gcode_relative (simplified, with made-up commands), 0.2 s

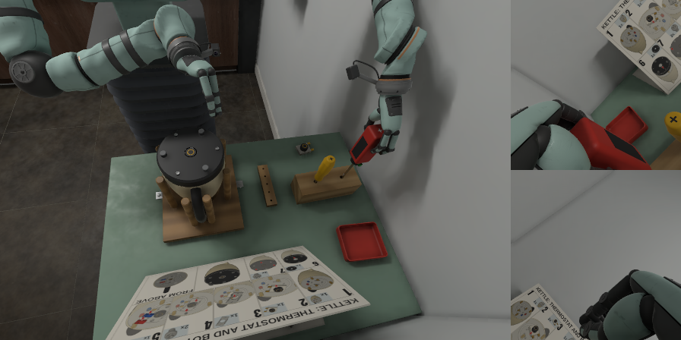R 406 148 340, 72 20 -67, 65 17 74, 0, tips 11 33 104, 18 40 105, 4 41 105. L 463 502 252, 1 0 -100, -100 -3 -1, 36, tips 13 -15 104, 17 -63 105, 3 -63 105. Base. Camera 740 130 693, -47 17 -87, 19 98 8

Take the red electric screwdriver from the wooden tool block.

T1 G91 G1 X2.3 Y0.4 Z0.3
T2 G91 G1 X18.1 Y-4.4 Z31.3 A0.0 B0.0 C1.0 S21.2
T2 M100 (thumb) -1.0 -0.2 -0.3
